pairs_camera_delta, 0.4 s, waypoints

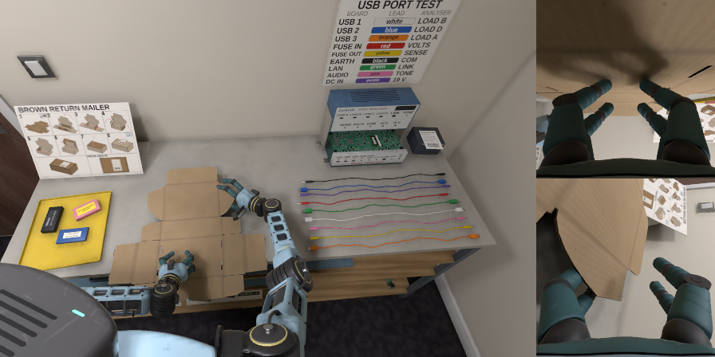R -159 52 1107, -79 -28 54, -21 -71 -67, 71, tips 18 -44 131, 19 43 131, -19 43 131, -19 -43 131. L -304 276 991, -9 -23 97, -99 7 -8, 34, tips 18 25 131, 19 -25 131, -19 -25 131, -19 25 131. Base. Camera 1849, 3 -60 -80

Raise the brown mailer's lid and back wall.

R: position x=+6 y=-23 z=-88 rotation rx=+7.0 ry=-20.4 rz=-5.5 grip=-2 thumb thumb_x=+0 thumb_y=+1 thumb_z=-1 index index_x=+0 index_y=+0 index_z=+0 middle middle_x=+0 middle_y=+0 middle_z=+0 ring ring_x=+0 ring_y=+0 ring_z=+0 | L: position x=-1 y=+4 z=+7 rotation rx=-0.4 ry=+0.1 rz=+0.2 thumb thumb_x=+1 thumb_y=+0 thumb_z=+0 index index_x=+0 index_y=+0 index_z=+1 middle middle_x=+0 middle_y=+0 middle_z=+0 ring ring_x=+0 ring_y=+0 ring_z=+0 | base forward=+0 left=+0 turn_left=+0.0
